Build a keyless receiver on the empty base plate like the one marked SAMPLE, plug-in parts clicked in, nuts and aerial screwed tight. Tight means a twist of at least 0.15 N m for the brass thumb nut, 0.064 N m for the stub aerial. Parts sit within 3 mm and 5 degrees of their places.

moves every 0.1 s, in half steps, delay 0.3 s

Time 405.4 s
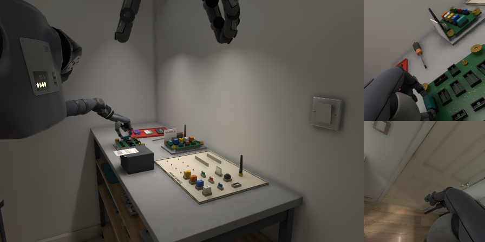C512 R493491323500600500600500505096t515488623i521606624m504606625r487607622l472604602e439475253 L423592568514599508410516459013t515474624i515434625m507457574r490460566l479461560e358541487

Lt507449470i510547468m500500497r500500497l501500497
Li510546468m500500497r500500497
Li511548467m500500497r500500497l501499497
Lt507457474i512552465m500500497r500500497
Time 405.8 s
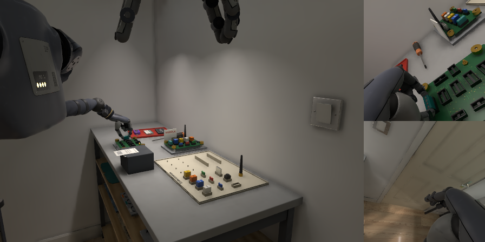C512 R493491323500600500600500505096t515488623i521606624m504606625r487607622l472604602e439475253 L423592568514599508410516459009t515470623i516437625m507457572r490460563l479461558e358541487

Lt506460476i512555464m500500497r500500497l500500498
Li513556463m500500497r500500497l500500498
L502496501496498502500
L498490499490498510500m500500497r500499498l500499498
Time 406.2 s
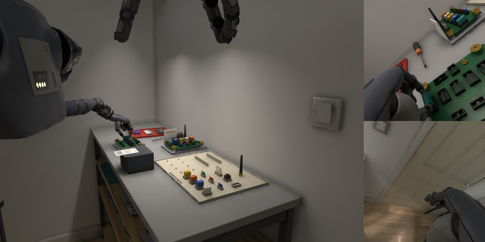C512 R493491323500600500600500505096t515488623i521606624m504606625r487607622l472604602e439475253 L423592568514599508410516459005t516464622i515430625m507457568r490460560l479460555e358541487

L497488498488498519500
L498492499487498523500
L500496500491500518500m500499499r499499499l500499499
hold
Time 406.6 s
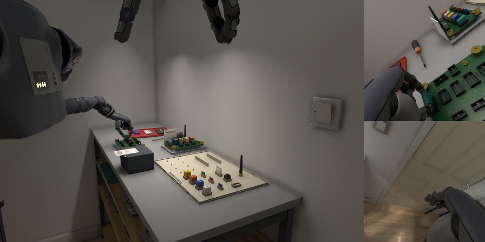C512 R493491323500600500600500505096t515488623i521606624m504606625r487607622l472604602e439475253 L422590568506600503410507457005t516463621i514429625m507457564r490459557l479459552e357538490

Lt505463477m500499499r500499499l500499499
hold
hold
L498500499500500497500t506463478i513557463r499499499
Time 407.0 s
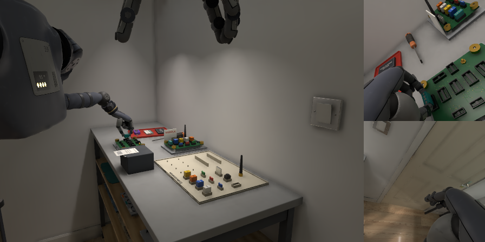C512 R493491323500600500600500505096t515488623i521606624m504606625r487607622l472604602e439475253 L422589568498600499410498457005t516463621i514429625m507456563r490458557l478458552e358534494

L497500498502500494500
L496502499502500494500
hold
L500502500
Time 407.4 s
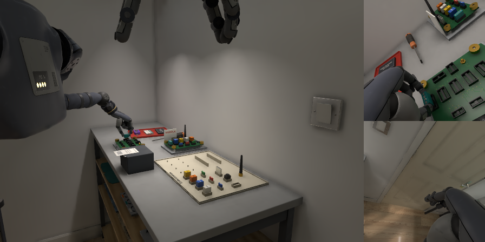C512 R493491323500600500600500505096t515488623i521606624m504606625r487607622l472604602e439475253 L422590567500600499410500457006t515463621i514429624m507455563r490457556l478458551e358535493

L503506500
L500508500
L500504500
hold
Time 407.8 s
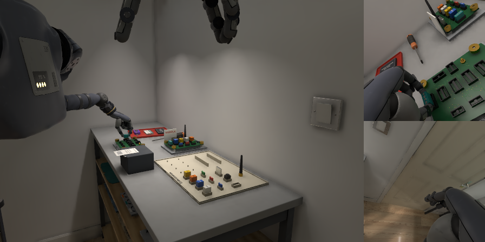C512 R493491323500600500600500505096t515488623i521606624m504606625r487607622l472604602e439475253 L421590567502600500410501457006t516463621i514429624m507455563r489457556l478458551e358536492

hold
hold
L500504500
L498510499
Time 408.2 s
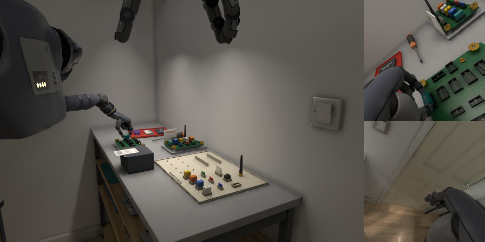C512 R493491323500600500600500505096t515488623i521606624m504606625r487607622l472604602e439475253 L421591567502600500410501457006t516463621i514429624m507455563r489457556l478458551e358536492

L497514500
L497516500
L497516500
hold
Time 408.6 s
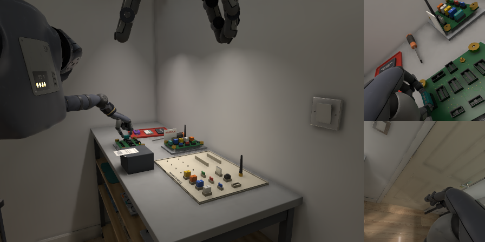C512 R493491322500600500600500505096t515488623i521606624m504606625r487607622l472604602e439475253 L421591567502600500410502457006t515463621i514429624m507455563r489457556l478458551e358536492

Lt505464479
hold
hold
L497516500
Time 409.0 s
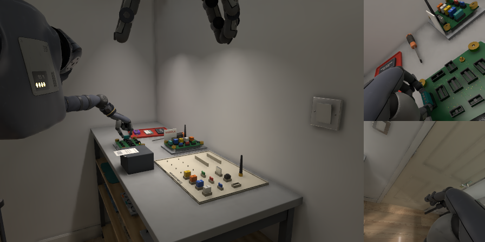C512 R493491322500600500600500505096t515488623i521606624m504606625r487607622l472604602e439475253 L421592567502600500410502457005t515463621i514429624m507455563r489457556l478458551e358537492

L496520499
L496522499
L496524499
L494524501
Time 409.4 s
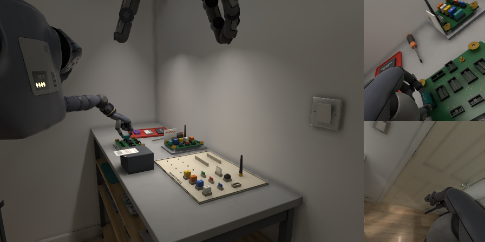C512 R493491322500600500600500505096t515488623i521606624m504606625r487607622l472604602e439475253 L421592567502600500410502457005t515463621i514429624m507455563r489457556l478458551e358537492

L494526501
hold
Lt508460474i512555468
hold
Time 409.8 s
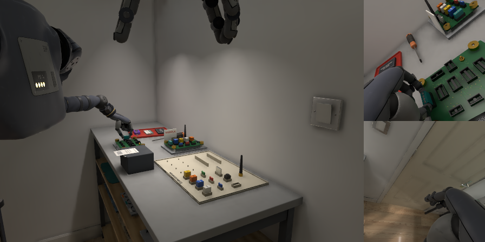C512 R493491322500600500600500505096t515488623i521606624m504606625r487607622l472604602e439475253 L421592567503600501410503457005t514462621i514428624m507455563r489457556l478458551e359537492

hold
hold
L497524500t507463476
L497526500
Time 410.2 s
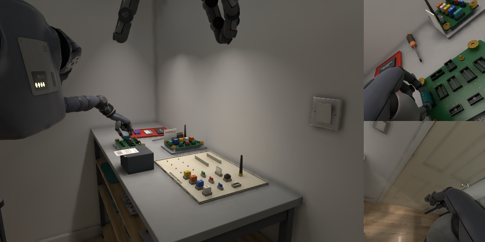C512 R493491322500600500600500505096t515488623i521606624m504606625r487607622l472604602e439475253 L421592567503600501410503457004t515460620i514426624m507455563r489457556l478458551e359537492

L497528500
hold
hold
L496530502
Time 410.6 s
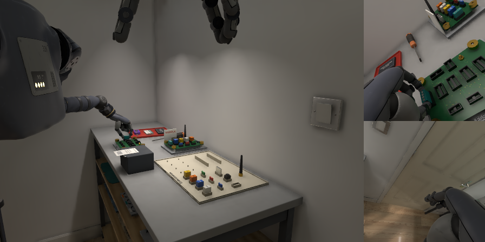C512 R493491322500600500600500505096t515488623i521606624m504606625r487607622l472604602e439475253 L421593567503600501410503457003t514459620i514425624m507455563r489457556l478458551e359538491

L496532502
L496532502
L497532500
hold
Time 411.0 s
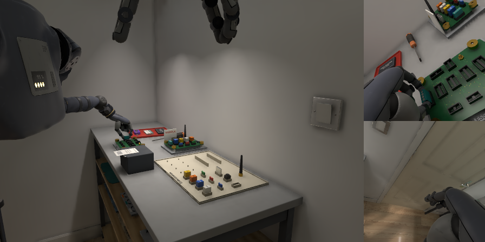C512 R493491322500600500600500505096t515488623i521606624m504606625r487607622l472604602e439475253 L420593567503600501410503457003t515458619i514425624m507455563r489457556l478458551e359538491

hold
L498530503
hold
L499526502
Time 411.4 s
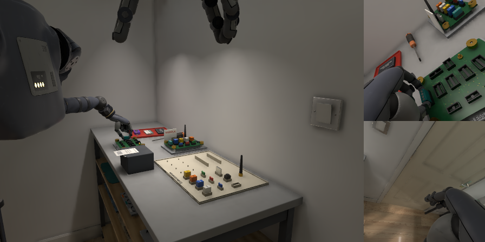C512 R493491321500600500600500505096t515488623i521606624m504606625r487607622l472604602e439475253 L420593567504600501410504457003t515458619i514424624m507455563r489457556l478458551e359538491

L502514504
L505500504t505473485i509548481
L505500504t501490496i502518497
L505500504t500500499i500499500
L500502500499500502500t500499499i500495500
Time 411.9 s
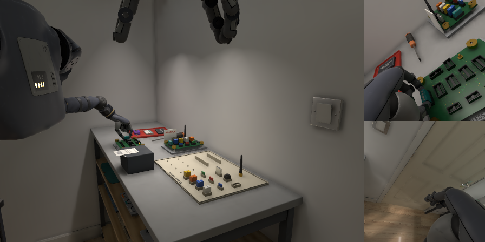C512 R493491322500600500600500505096t515488623i521606624m504606625r487607622l472604602e439475253 L420593567503600500410503457003t515458620i514425624m507455563r489457556l478458551e358538491

Lt500500499i500494500
L502502501t500501499i500495500
Li500498500
Li500501500
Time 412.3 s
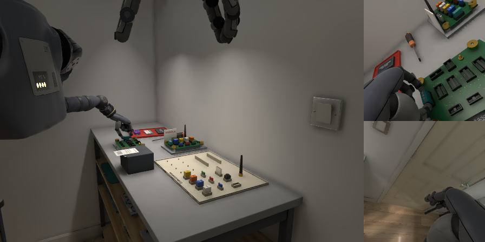C512 R493491322500600500600500505096t515488623i521606624m504606625r487607622l472604602e439475253 L421593567502600499409501457008t515462620i514423624m507455563r489457556l478458551e358537492

Li500504500
L506498502i500506500
L512494504
L514482501
